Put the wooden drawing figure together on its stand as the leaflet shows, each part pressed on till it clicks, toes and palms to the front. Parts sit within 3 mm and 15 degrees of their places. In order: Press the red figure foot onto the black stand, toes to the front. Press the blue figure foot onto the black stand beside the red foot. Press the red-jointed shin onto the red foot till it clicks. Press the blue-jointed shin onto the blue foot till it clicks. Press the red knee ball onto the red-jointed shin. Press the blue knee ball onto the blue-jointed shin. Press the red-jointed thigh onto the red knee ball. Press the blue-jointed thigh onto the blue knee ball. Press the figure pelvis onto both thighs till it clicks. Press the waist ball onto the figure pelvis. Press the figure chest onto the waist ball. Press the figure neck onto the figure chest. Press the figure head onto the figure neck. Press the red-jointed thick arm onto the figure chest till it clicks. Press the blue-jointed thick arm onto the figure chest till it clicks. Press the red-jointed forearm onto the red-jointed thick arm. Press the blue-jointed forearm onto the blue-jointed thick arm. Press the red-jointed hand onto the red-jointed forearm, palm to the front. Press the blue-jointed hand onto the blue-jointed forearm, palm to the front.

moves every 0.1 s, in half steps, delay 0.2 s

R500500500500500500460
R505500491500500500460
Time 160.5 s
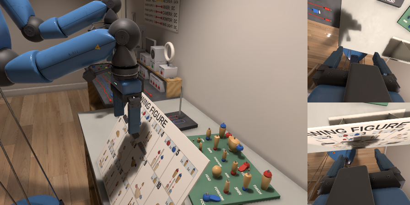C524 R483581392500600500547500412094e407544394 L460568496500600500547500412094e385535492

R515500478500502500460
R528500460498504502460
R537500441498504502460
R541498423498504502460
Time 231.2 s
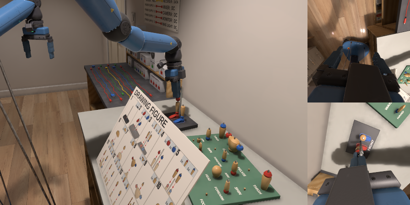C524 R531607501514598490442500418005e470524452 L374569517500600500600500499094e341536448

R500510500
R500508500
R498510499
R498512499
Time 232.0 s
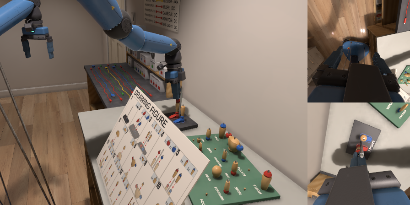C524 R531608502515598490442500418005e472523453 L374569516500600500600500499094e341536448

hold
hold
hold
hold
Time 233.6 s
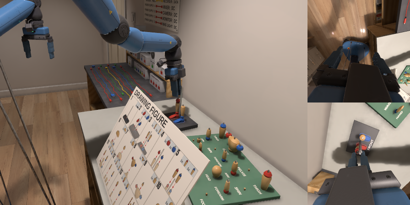C524 R529602500513599491443500418015e467529448 L374569517500600500600500499094e341536449

R441466427508492512500
R455490413509490516500
R475514406508490518500
R497534409510488519500
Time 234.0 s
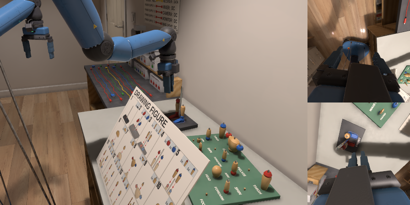C524 R518596485505600498448501415015e456540432 L374569517500600500600500499094e341536449

R513546413510488519500
R517550414508490518500
R517550414508490518500
R517550414508488518500
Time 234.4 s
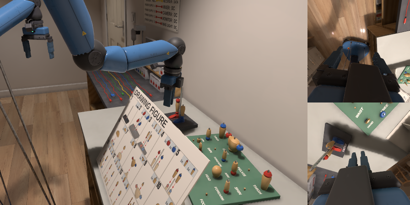C524 R519605465491599505455501411015e455542422 L374569517500600500600500499094e341536449

R519550415508488518500
R519546419506490517500
R516542427505492515500
R512532442505492510500
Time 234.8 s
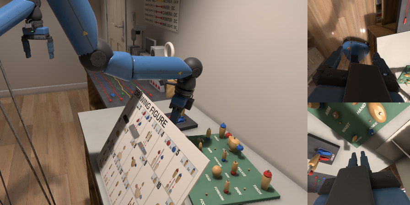C524 R523616446476597510463501407015e463540418 L374569517500600500600500499094e341536449

R511522457503494508500
R507514471500496506500
R503510482499498504500
R502506490
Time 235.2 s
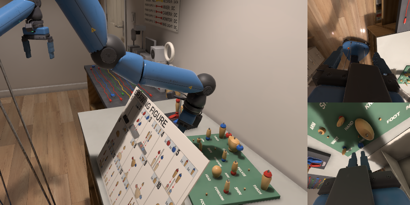C524 R525622436468594512467501406015e471537416 L374569517500600500600500499094e341536448

R500502494500500500500
R501500496
hold
R500500500
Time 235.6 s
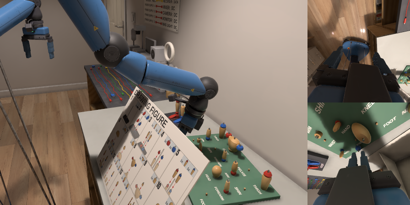C524 R526622434468594512467500405015e472536415 L374569517500600500600500499094e341536448

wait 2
R499512502500498500500
R501526503
R502528501
R502524501
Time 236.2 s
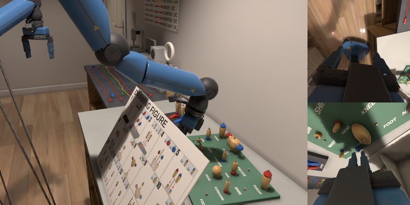C524 R525625435468594511468500405015e474535416 L374569517500600500600500499094e341536448

R502516501500500500500
R500508500
hold
hold
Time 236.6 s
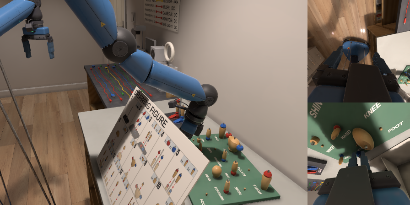C524 R526629435467594511468500405015e478533416 L374569517500600500600500499094e341536448

R498500499500500500485
hold
hold
hold
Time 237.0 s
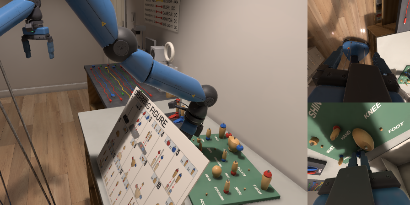C524 R526629435467594511468500405015e478533416 L374569517500600500600500499094e341536448

R501500498
hold
R500500500
hold
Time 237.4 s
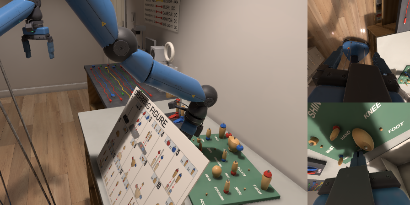C524 R526630435467594511468500405005e478532416 L374569517500600500600500499094e341536448

hold
R500486500
R501468503
R503444510500502500500
R503428520500504500500
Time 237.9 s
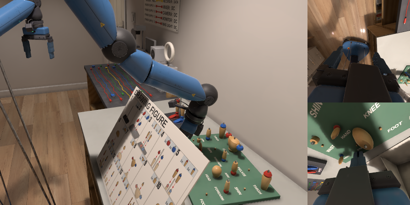C524 R526626435468594511468500405005e475534416 L374569517500600500600500499094e341536448

R507424542499506502500
R513428561499508502500
R517436578500512500500
R519446587502514501500
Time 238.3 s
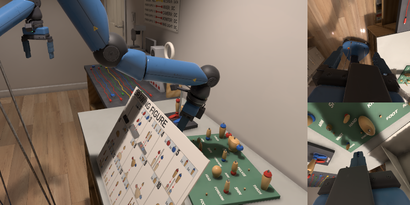C524 R528610443468594512464500407005e471536418 L374569517500600500600500499094e341536448

R519450589502514501500
R519450587502512501500
R519448587500512500500
R517448586500514500500
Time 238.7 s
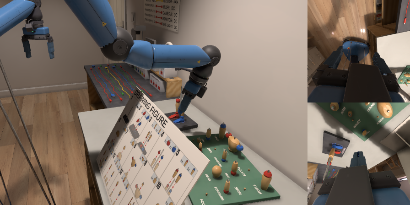C524 R532599463469594516455500411005e476532426 L374569517500600500600500499094e341536449

R517452582502514501500
R517456576502512501500
R514464562500508500500
R510474545500506500500
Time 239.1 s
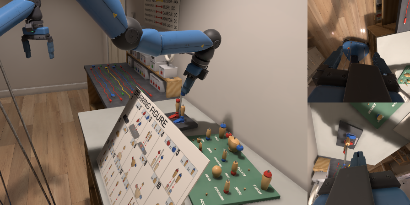C524 R536588481471594518446500416005e482525434 L374569517500600500600500499094e341536448

R506482528501506498500
R504488517
R502492512
R502496507
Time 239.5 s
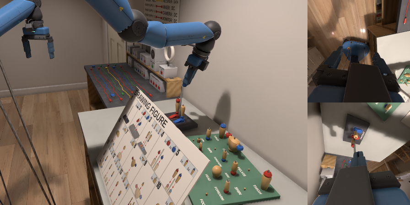C524 R538584489472594519443500418005e484522438 L374569517500600500600500499094e341536448

hold
hold
hold
R498502499 L500504500
R498514499e500516500 L500516500e500516500
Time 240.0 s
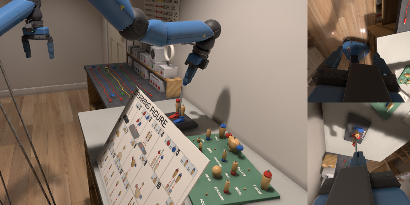C524 R538583490472594520443500418005e485521439 L374569517500600500600500499094e341536448

R500532500e500532500 L498532499e500534500
R500546500e502540501 L498544499e499544497
R500550500e502540501 L500548500e499542497
R500544500e502538501 L502546501e501540498
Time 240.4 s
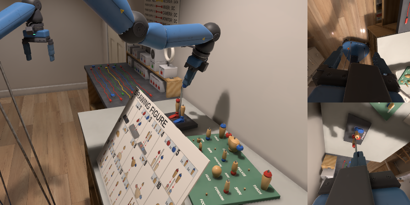C524 R538589490472594520443500418005e485527439 L374575517500600500600500499094e341542448

R500538500e500538500 L501540498e500540500
R500536500e500538500 L499536497e500540500
R500534500e500540500 L498536499e500540500
R500528500e500542500 L500528500e501538503
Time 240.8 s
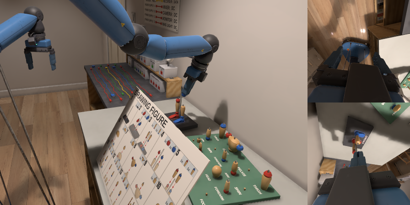C524 R538599490472594519443500418005e485536439 L374585517500600500600500499094e341551448

Re501528498 L500512500e503524503
hold
hold
hold
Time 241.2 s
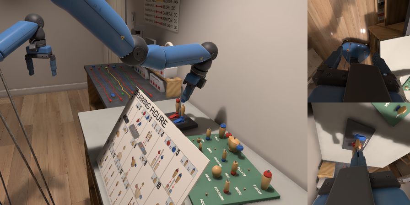C524 R538603490472594520443500418005e485541439 L374589517500600500600500499094e341556449

hold
hold
R499506497
R499510497
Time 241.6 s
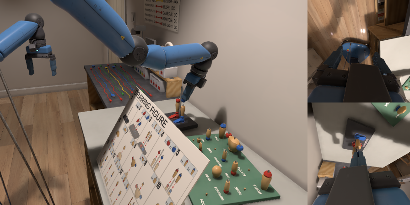C524 R538603490472594520443500418005e485541439 L374589517500600500600500499094e341556448

R499510497 L500500500
R501508498
R501510498
R500510500
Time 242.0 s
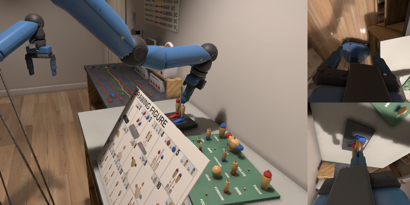C524 R538605489472594519443500418005e485541439 L374589517500600500600500499094e341556448

R500508500
R500508500
R500510500
R498510499
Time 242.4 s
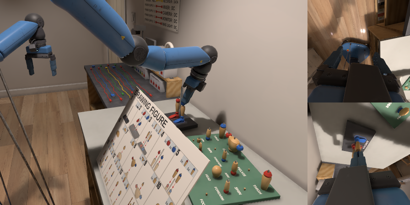C524 R538607489472594520443500418005e485541439 L374589517500600500600500499094e341556448

R498508499
R498510499
R500512500
R498516499
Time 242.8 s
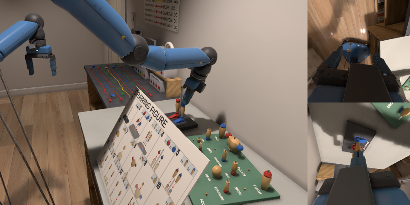C524 R538608489472594520443501418005e486541439 L374589517500600500600500499094e341556448

R498518499
R500502500
hold
hold
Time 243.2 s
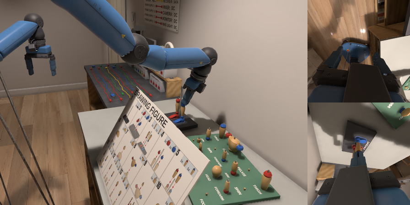C524 R538608489472594520443501418005e486540439 L374589517500600500600500499094e341556448

hold
hold
hold
R499500497
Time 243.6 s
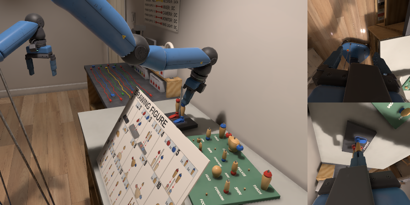C524 R538608489472594520443500418005e486541439 L374589517500600500600500499094e341556448

R499498497499500502510
hold
hold
hold
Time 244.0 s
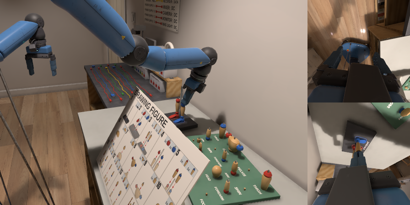C524 R538608489472594520443500418005e486541439 L374590517500600500600500499094e341556449

hold
hold
R500496500
R500484500
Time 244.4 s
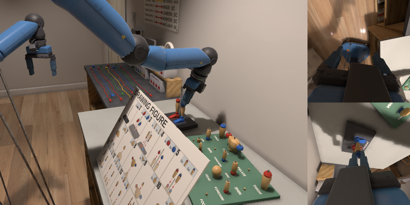C524 R538608489471594520443500418015e486541439 L374589517500600500600500499094e341556449

R503472493499500497500
R515474467498498495500
R527482442495496491500
R539496418492494488500
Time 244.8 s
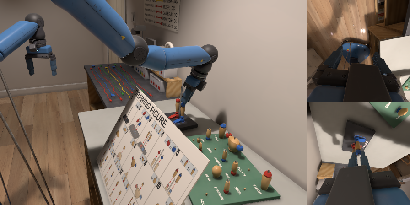C524 R538604488473594519443500418015e485542438 L374589517500600500600500499094e341556448

R543506407492492488500
R545510402490492487500
R547510402491492486500
R546508404491492484500
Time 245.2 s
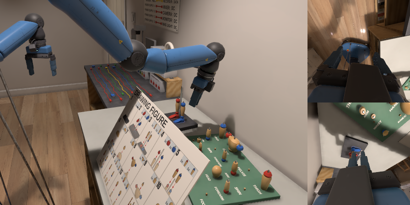C524 R547604469480597513447500415015e485544430 L374589517500600500600500499094e341556448

R544508404491492484500
R544508404491492486500
R546508404491492486500
R549508403491492484500
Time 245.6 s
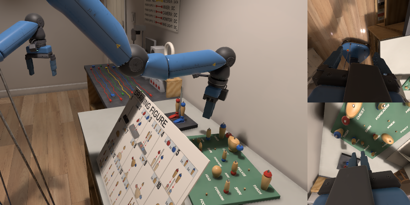C524 R557606448491599505453500412015e486546423 L374589517500600500600500499094e341556449

R547510402491492484500
R546508404493492484500
R546506404493492484500
R546508404491494484500
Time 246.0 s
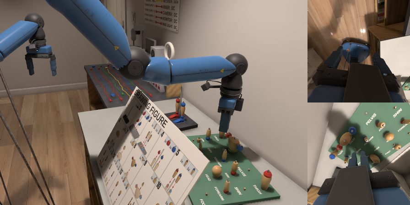C524 R568608426503600499458500409015e488546415 L374589517500600500600500499094e341556448

R546508406493494484500
R545506408493492484500
R542504415493492484500
R532504435496494488500
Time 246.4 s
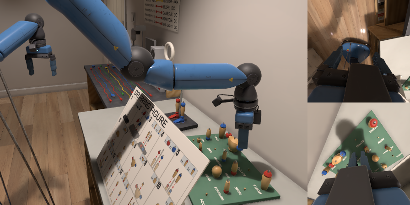C524 R578610405514599495463500407015e491543407 L374589517500600500600500499094e341556448

R524502451497496490500
R515502467
R510502480497500497500
R506500490
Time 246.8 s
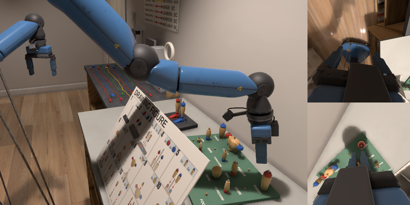C524 R585611392522597493467500406015e493541402 L374589517500600500600500499094e341556448

R503500493499498497500
hold
hold
hold
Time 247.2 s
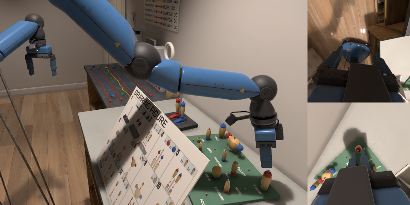C524 R586611389524597492468500405015e494540402 L374589517500600500600500499094e341556448

hold
hold
R499512502
R499524502502502501500
R500526500
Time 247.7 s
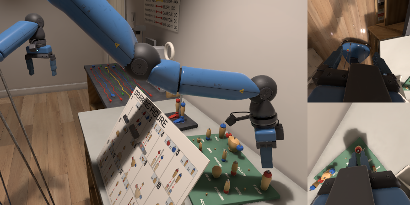C524 R586612389525597492468500405015e494540402 L374589517500600500600500499094e341556448

R500522500500500500500
R500514500
R500506500
R500502500
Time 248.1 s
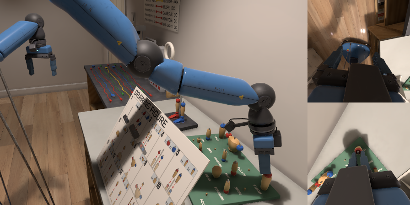C524 R586617390524597492468500405015e496538402 L374589517500600500600500499094e341556448

hold
hold
R500500500500500500485
hold
R500500500
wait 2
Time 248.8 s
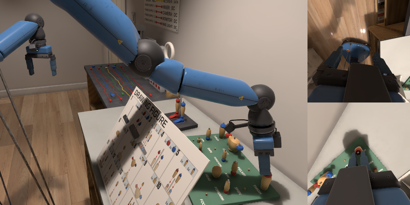C524 R586618390524597492468500405015e496538402 L374589517500600500600500499094e341556448

hold
hold
hold
R498484499
R497464503
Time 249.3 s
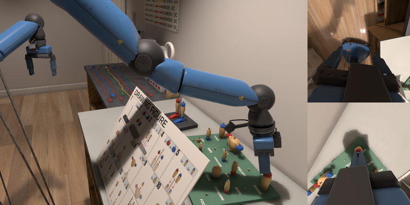C524 R587618390524597492468500405004e496538402 L374589517500600500600500499094e341556448

R494442515
R488430532
R479436558
R470454581
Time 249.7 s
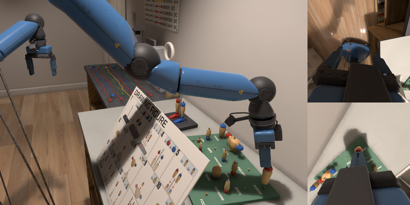C524 R585608392524597492468500405004e491543404 L374589517500600500600500499094e341556448

R465470594
R463480599500502500500
R463482599
R462482597
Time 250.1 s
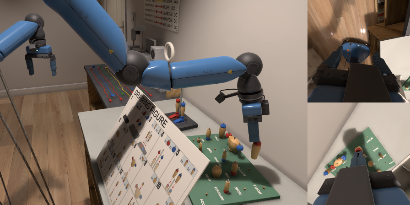C524 R579599410525597492467500405004e484549412 L374589517500600500600500499094e341556448

R461482599
R461482599
R464480597
R464482597
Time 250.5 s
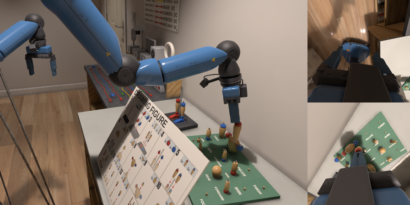C524 R570595432525597491467500406004e478552420 L374589517500600500600500499094e341556448

R463482599
R463482599
R464480597500502500500
R462480597
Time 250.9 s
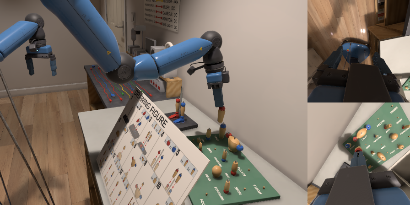C524 R562591454525597491467500406004e476551429 L374589517500600500600500499094e341556448

R462480597
R462482597
R463480599502500501500
R463482599
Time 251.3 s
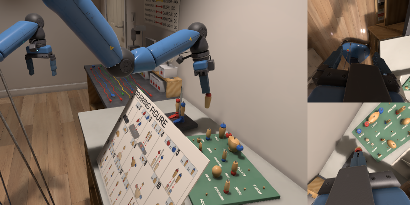C524 R553586475525596491466500406004e474549439 L374589517500600500600500499094e341556448

R464482597
R459482593
R447494576
R436508552500502500500
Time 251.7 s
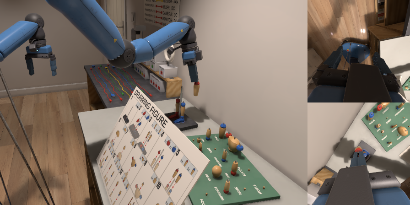C524 R545583497524597491466500406004e474543451 L374589517500600500600500499094e341556448

R443518514
R457522483
R474520474
R487514480
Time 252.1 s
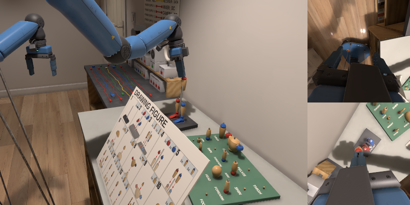C524 R533585506524597491465500406004e467547451 L374590517500600500600500499094e341556449

R493508486
R497504492
R497502497
hold
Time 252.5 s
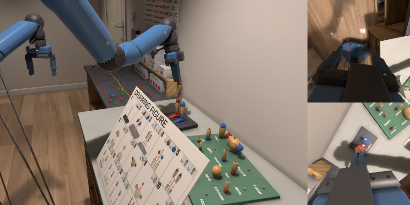C524 R530588502524597491465500406004e465550448 L374589517500600500600500499094e341556448

hold
hold
hold
R502502501
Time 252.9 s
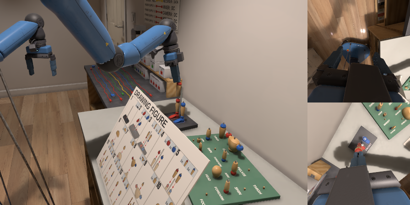C524 R529588501524597491465500406004e464550448 L374589517500600500600500499094e341556448

R502506501
R500508500
R500510500
R500510500
